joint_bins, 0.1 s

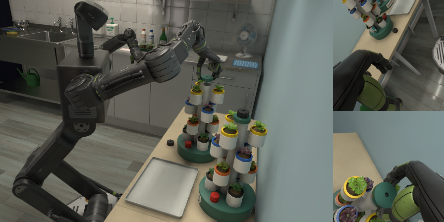R joints 119 23 -91 87 86 -81 59, 531 -31 394, -1 2 -100, 99 14 -1, 48, tips 14 13 125, 24 75 126, 6 76 126, -11 43 56, -22 42 51. L joints 125 117 -93 115 120 -101 -51, 223 447 264, 0 0 -100, -49 87 0, 62, tips 15 -8 124, 24 -85 126, 6 -85 125, -10 -40 66, -22 -39 59. Torso joints 383. Base. Camera 228 -1061 734, 12 89 -44, 99 -10 6

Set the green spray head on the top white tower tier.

126 129 127 131 126 129 130 87 128 128 128 128 128 128 128 128 128 128 128 128 128 128 128 128 128 128 128 128 128 128 164 128 128 128 128 128 128 128 128 128 128 128 128 128 128 128 128 128 128 128
